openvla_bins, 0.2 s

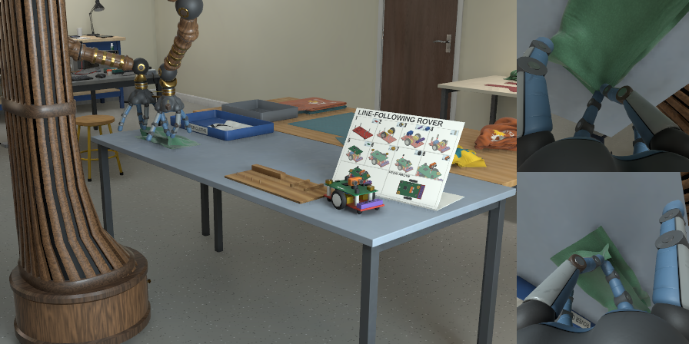R -396 -171 2970, 1 96 27, -77 -16 62, 0, tips 0 -9 179, 129 0 171, 0 8 180, -115 0 177. L -550 -222 3153, 1 96 27, 50 23 -83, 0, tips 0 5 179, 116 0 177, -1 -10 183, -116 0 177. Base. Camera 1467, -1 -96 -27

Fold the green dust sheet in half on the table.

127 129 127 128 128 128 0 128 128 128 128 128 128 128 128 128 128 128 128 127 129 128 128 128 128 0 128 128 128 128 128 128 128 128 128 128 128 128 128 128 128
